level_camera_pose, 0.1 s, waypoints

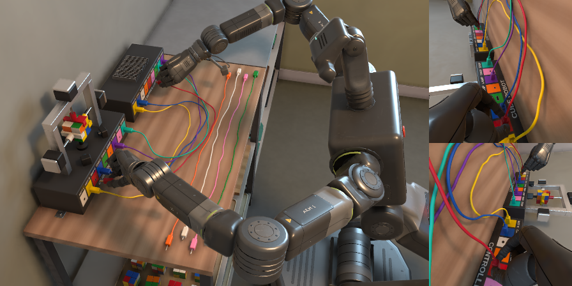R -170 875 1177, -70 65 30, -40 -1 -92, 2, tips 15 35 124, 16 58 125, 6 45 63, -10 42 56, -22 42 51. L -272 875 750, -76 65 4, -4 1 -100, 2, tips 15 -35 124, 16 -58 125, 7 -45 63, -10 -43 56, -22 -42 51. Base. Camera 930, 0 70 71, 100 0 0
R458719544430565530460499408002t500500500i500500500m500500500r500500500l500500500 L432719438424565504496501400002t500500500i500500500m500500500r500500500l500500500 B500500500

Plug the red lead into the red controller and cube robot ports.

R455721545426565516477498403000t501511497i502489496l500500501 L430721438426564519477502403000t501493499i500506498m500500501r500500501l501501501
